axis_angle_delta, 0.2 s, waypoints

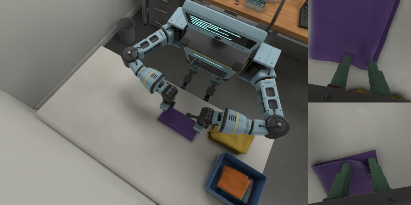R 432 -88 837, 0 0 -100, -100 4 0, 32. L 440 140 836, -1 0 -100, -100 2 1, 32. Base. Camera 854 73 1898, -35 -22 -91, -54 84 1

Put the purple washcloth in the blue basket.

right position: -0.9 0.0 0.1; gripper: 4.6
left position: -0.9 0.0 0.2; rotation: 0.14 0.35 0.93 0.1; gripper: 4.5
base: 0.0 0.0 0.0
